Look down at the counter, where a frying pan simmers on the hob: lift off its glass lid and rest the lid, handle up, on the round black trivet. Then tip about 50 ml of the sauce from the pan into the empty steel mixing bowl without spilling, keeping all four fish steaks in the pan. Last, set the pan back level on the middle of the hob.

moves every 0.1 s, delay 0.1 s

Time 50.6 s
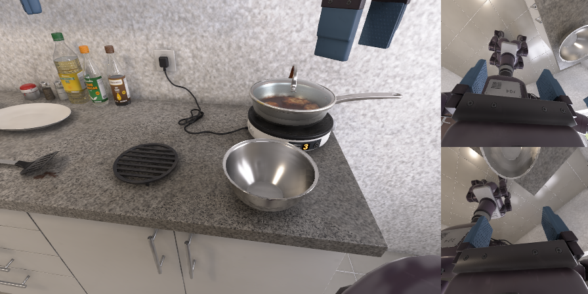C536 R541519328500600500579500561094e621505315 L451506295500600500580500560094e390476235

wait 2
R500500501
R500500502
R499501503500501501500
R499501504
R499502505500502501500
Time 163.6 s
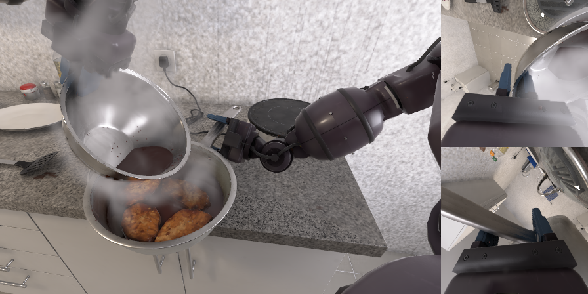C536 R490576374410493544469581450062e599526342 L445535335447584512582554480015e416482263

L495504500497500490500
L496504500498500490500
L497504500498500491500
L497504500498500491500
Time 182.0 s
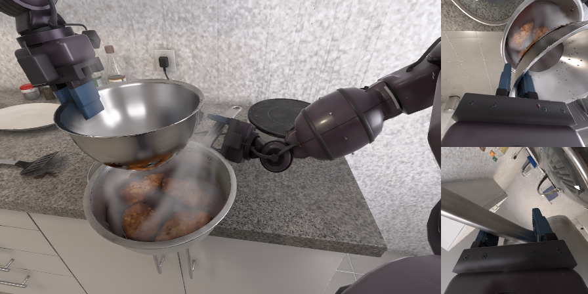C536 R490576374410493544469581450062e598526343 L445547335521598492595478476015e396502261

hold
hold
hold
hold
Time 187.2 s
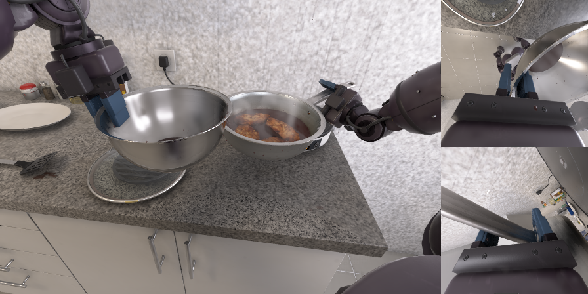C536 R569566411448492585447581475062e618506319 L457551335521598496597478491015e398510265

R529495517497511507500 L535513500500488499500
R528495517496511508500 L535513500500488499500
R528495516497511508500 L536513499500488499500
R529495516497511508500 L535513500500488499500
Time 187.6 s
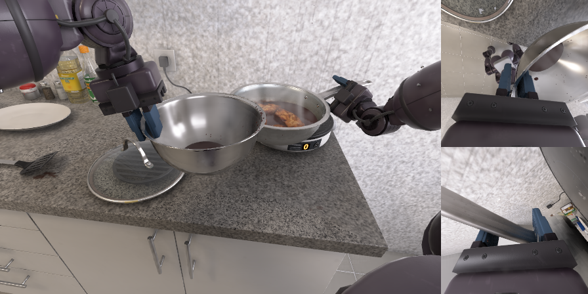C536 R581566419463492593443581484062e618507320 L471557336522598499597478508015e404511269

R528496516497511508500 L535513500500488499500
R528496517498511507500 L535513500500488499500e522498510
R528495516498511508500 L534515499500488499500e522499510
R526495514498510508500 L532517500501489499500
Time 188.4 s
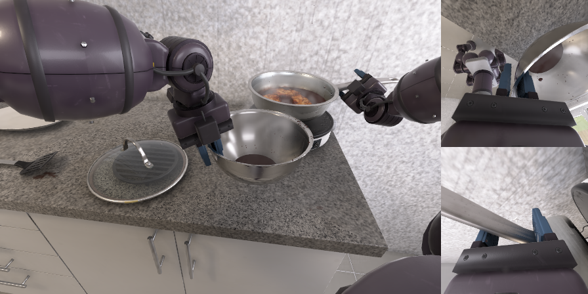C536 R602565432494493600441581502062e616510323 L497572337521598506590478538015e421513278

R502495500 L515524500501496499500
L512524500501497499500
L511521500500498499500
L509516499500498499500
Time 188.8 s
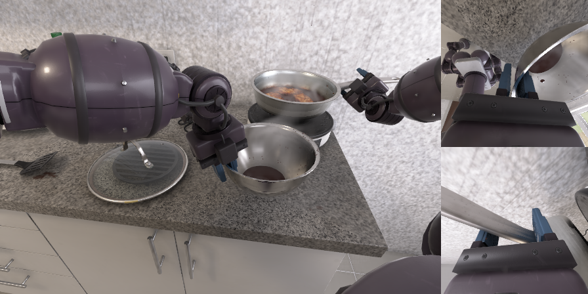C536 R604565433495493600441581503062e616510323 L504582338521597508587478544015e427519281

L506510499
L503505499501499499500e501508501
Le500506501
L500499499
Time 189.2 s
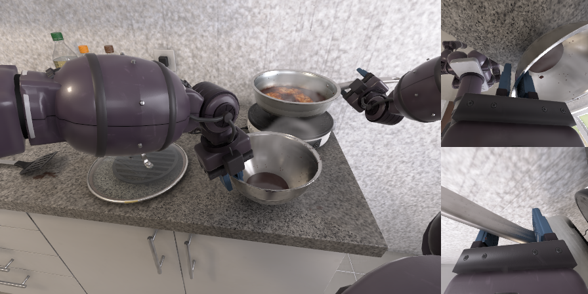C536 R604565433495493600441581503062e616510323 L506588338521598508586478545015e430523282

hold
hold
hold
hold
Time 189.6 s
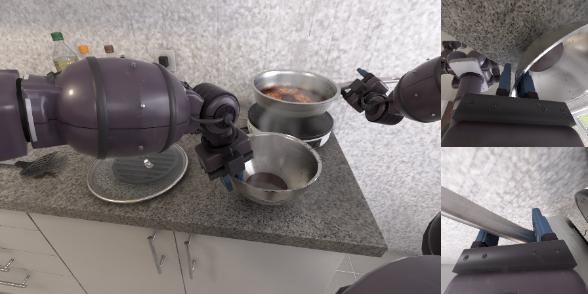C536 R604565433495493600441581503062e616510323 L507588338521597508586478546015e429523282

L500501499
L500503499501500500500
L500504499
L500502499501500499500
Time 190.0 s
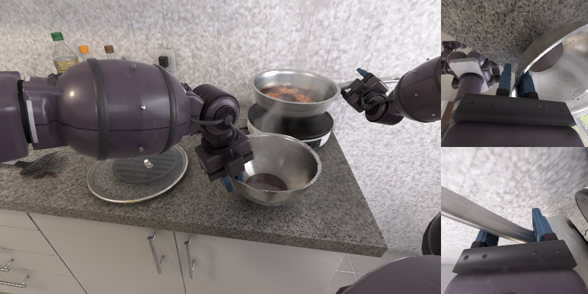C536 R604565433495493600441581503062e616510323 L507589338521598508586478546015e430524282

L500503499
L499503499
L500503499
L500503499
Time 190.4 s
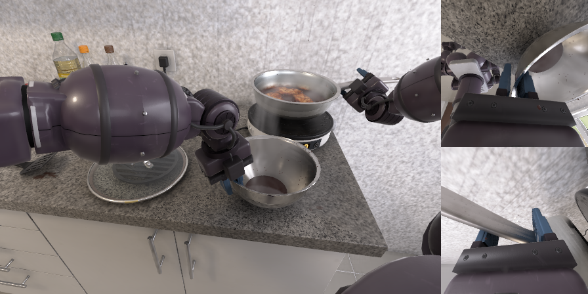C536 R604565433495493600441581503062e616510323 L507591338521597508586478546015e430525282

L500504498
L500504498
L500503498
L500503499e499508500
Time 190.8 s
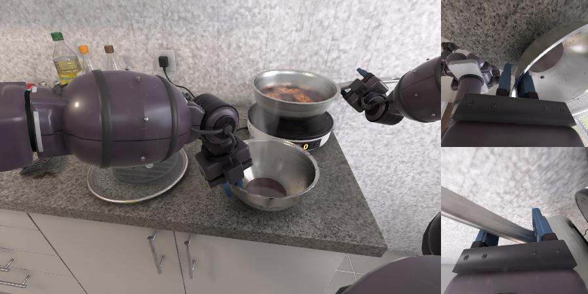C536 R604565433495493600441581503062e616510323 L506593338521597508586478546015e430526282

L500503499e499509500
R500499499500500500500 L500498499e501499501
hold
hold
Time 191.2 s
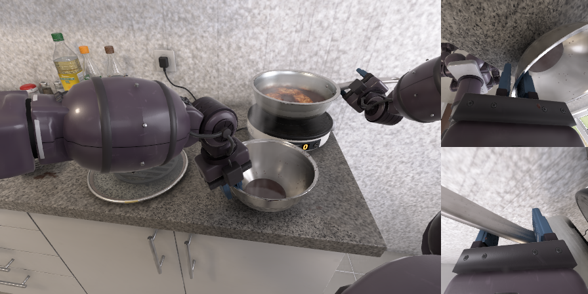C536 R604565433495492600443582503061e616511324 L506594338521597509586477545015e429528283

hold
hold
hold
hold
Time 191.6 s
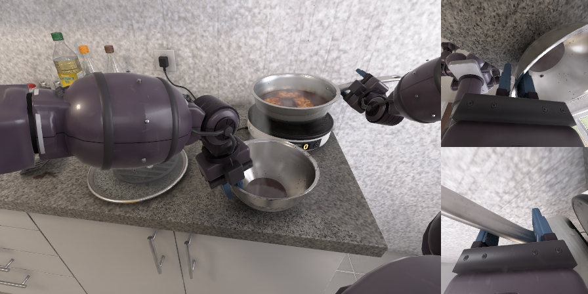C536 R604565433495493600446584503061e616511324 L507593338521598508586478546015e430526283

hold
hold
hold
hold
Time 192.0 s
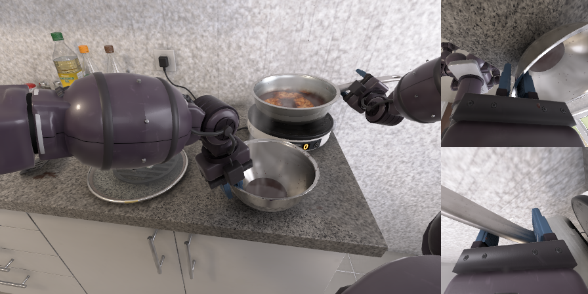C536 R604565433495493600447585503061e616511324 L507593338521598508586478546015e430527282

hold
hold
hold
hold
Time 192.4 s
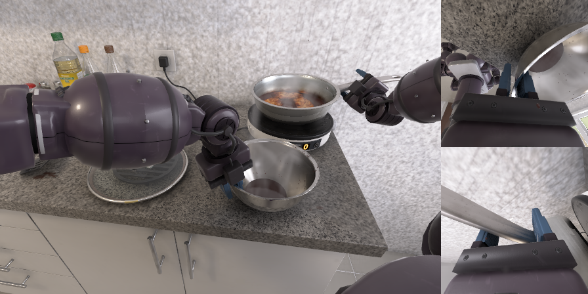C536 R604565433495493600447585503061e616511323 L507593338521598508586478546015e430527282

hold
hold
hold
hold
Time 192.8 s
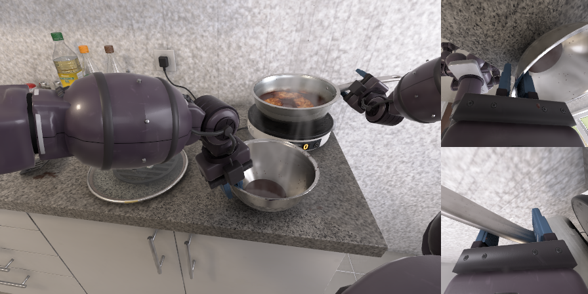C536 R604565433495493600447585503061e616511323 L507593338521598508586478546015e430527282

hold
hold
hold
hold
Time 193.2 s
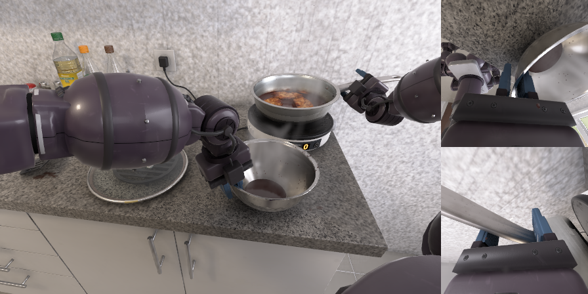C536 R604565433495493600447585503061e616511323 L507593338521598508586478546015e430527282

hold
hold
hold
hold
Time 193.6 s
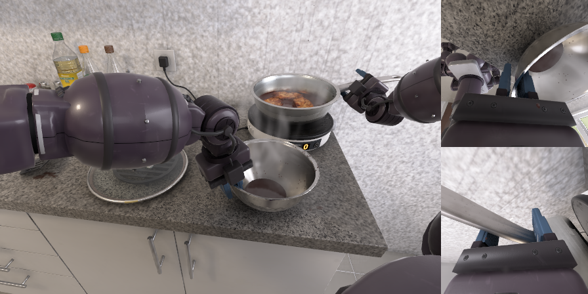C536 R604565433495493600447585503061e616511323 L507593338521598508586478546015e430527282

hold
hold
hold
hold
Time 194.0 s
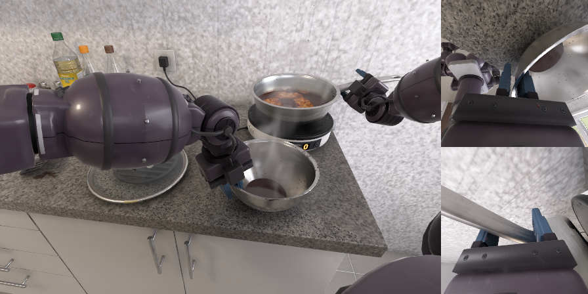C536 R604565433495493600447585503061e616511323 L507593338521598508586478546015e430527282

hold
hold
hold
hold
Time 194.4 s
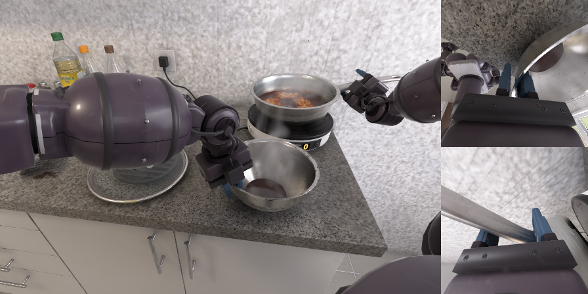C536 R604565433495493600447585503061e616511323 L507593338521598508586478546015e430527282

hold
hold
hold
hold
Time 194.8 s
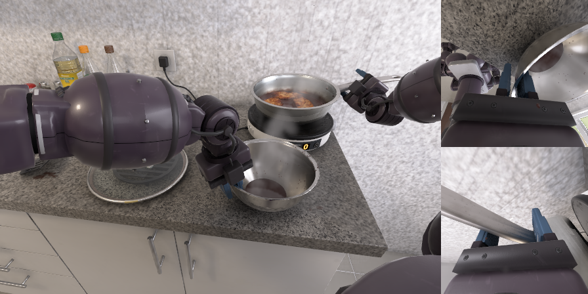C536 R604565433495493600447585503061e616511323 L507593338521598508586478546015e430527282

hold
hold
hold
hold
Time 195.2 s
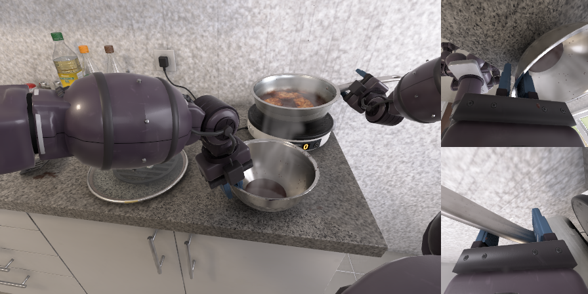C536 R604565433495493600447585503061e616511323 L507593338521598508586478546015e430527282

hold
hold
hold
hold
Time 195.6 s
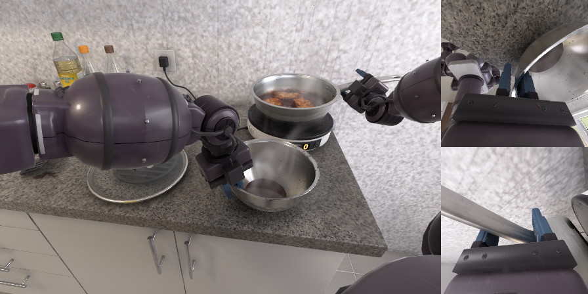C536 R604565433495493600447585503061e616511323 L507593338521598508586478546015e430527282

hold
hold
hold
hold
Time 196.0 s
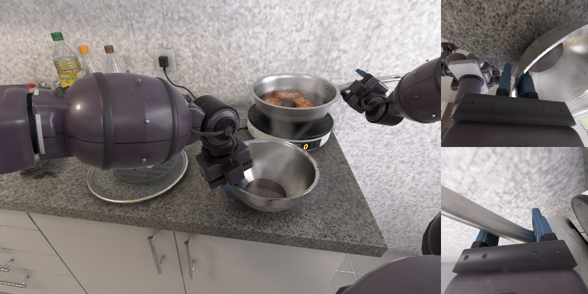C536 R604565433495493600447585503061e616511323 L507593338521598508586478546015e430527282

hold
hold
hold
hold
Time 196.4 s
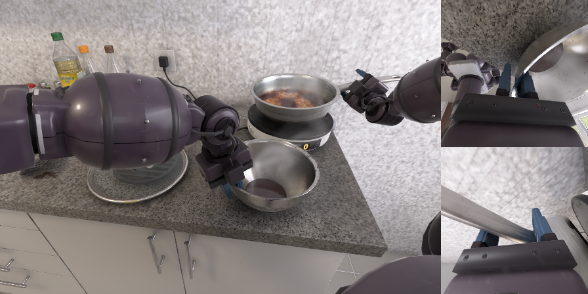C536 R604565433495493600447585503061e616511323 L507593338521598508586478546015e430527282

hold
hold
hold
hold
